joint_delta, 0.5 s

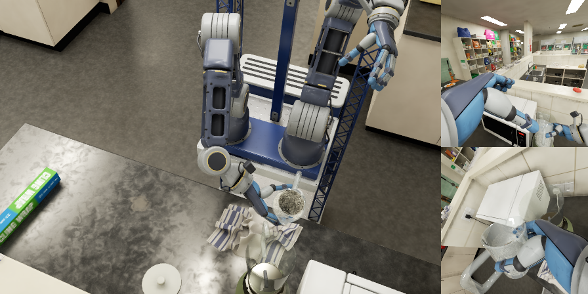R joints -7 12 10 115 72 56 1, 566 168 1328, -49 85 -18, 73 29 -62, 66, tips 11 1 104, 18 80 105, 3 80 105, -10 78 102. L joints 2 -45 -17 100 4 56 36, 395 229 1638, 67 -41 -62, -67 -70 -25, 81, tips 13 10 103, 18 -89 104, 3 -89 105, -11 -90 102. Torso joints 695. Camera 1108 218 2234, -56 -24 -79, -38 92 -1

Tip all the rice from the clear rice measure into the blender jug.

R494551482392402599742485t505547489i500471499m500484498r500492500
